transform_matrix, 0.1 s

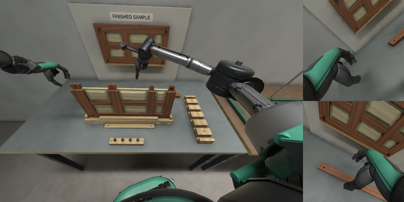R 692 -127 982, 6 23 -97, 96 -28 0, 79, tips 15 -1 125, 23 94 126, 6 94 126, -10 40 66, -21 39 60. L 699 276 995, 17 -9 -98, -87 45 -19, 42, tips 15 -19 125, 24 -75 125, 6 -76 126, -10 -40 66, -22 -39 60. Base. Head -18 41. Camera 122 -26 1325, 65 -23 -72, -31 -95 3
right matrix: 0.272 0.960 0.063 0.692 0.933 -0.280 0.226 -0.127 0.235 -0.003 -0.972 0.982; gripper: 0.079; thumb: 0.015 -0.001 0.125; index: 0.023 0.094 0.126; middle: 0.006 0.094 0.126; ring: -0.010 0.040 0.066; little: -0.021 0.039 0.060
left matrix: -0.463 -0.871 0.166 0.699 -0.887 0.454 -0.088 0.276 0.002 -0.188 -0.982 0.995; gripper: 0.042; thumb: 0.015 -0.019 0.125; index: 0.024 -0.075 0.125; middle: 0.006 -0.076 0.126; ring: -0.010 -0.040 0.066; little: -0.022 -0.039 0.060
base: 0.000 0.000 0.000
head: -0.314 0.716

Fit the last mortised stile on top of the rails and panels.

right matrix: 0.284 0.956 0.069 0.704 0.925 -0.293 0.241 -0.167 0.250 -0.004 -0.968 0.946; thumb: 0.015 0.000 0.125
left matrix: -0.463 -0.871 0.165 0.699 -0.887 0.454 -0.088 0.276 0.002 -0.187 -0.982 0.995; thumb: 0.015 -0.018 0.125; index: 0.024 -0.076 0.126; middle: 0.006 -0.076 0.125; little: -0.021 -0.039 0.060
